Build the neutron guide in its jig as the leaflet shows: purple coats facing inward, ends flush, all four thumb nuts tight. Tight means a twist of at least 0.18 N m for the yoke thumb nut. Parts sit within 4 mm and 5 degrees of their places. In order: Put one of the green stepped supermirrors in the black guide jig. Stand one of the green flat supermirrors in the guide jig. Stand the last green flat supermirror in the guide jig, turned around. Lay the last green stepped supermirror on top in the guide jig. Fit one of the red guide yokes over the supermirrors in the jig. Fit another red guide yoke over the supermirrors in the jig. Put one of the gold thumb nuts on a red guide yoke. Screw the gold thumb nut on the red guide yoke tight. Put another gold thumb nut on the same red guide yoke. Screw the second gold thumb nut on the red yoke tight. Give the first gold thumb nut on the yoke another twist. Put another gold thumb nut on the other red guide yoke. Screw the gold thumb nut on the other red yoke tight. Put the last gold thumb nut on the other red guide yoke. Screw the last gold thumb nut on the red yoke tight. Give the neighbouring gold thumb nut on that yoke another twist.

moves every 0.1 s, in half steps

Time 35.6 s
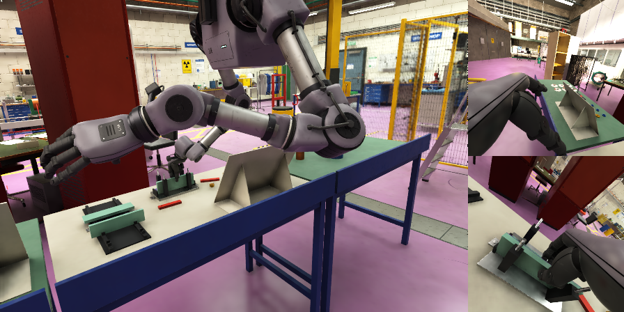C516 R424627579499600504438496578012t515534624i522561626m505561625r488543556l472540551e507534570 L431539377439566543572524565096t515512623i526395624m505394625r484394622l460398603e555535393

Rm500506500r500499505l501498505
Rt500497500i500502500m500503500r500499505l501497506
R500498502m500499500r500499506l500498505
R500484500r500499505l500500504
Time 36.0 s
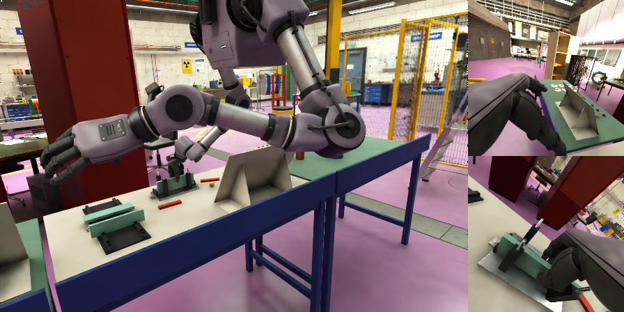C516 R424626579499600504438496578020t515529624i522565626m505565625r489541562l473537557e507534570 L431539377439566543572524565096t515512623i526395624m505394625r484394622l460398603e555535393

R500464500r500499504
R500438500
R500418502
R500402502
